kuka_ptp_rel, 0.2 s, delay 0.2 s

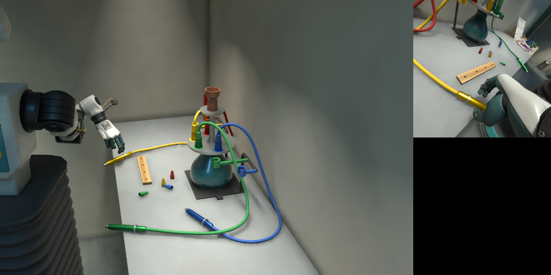R joints 52 -12 36 -37 -112 146, 553 -219 61, 12 -13 -98, -73 -68 0, 36, tips 15 21 124, 23 72 126, 7 72 125, -10 41 66, -22 39 59. Torso joints 330. Base. Camera -1075 -618 922, 90 0 -44, 0 -100 1

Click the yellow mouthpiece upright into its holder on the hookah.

PTP_REL {A1 -0.66, A2 0.60, A3 -2.66, A4 0.61, A5 3.21, A6 1.17}
GRIP(36.5)
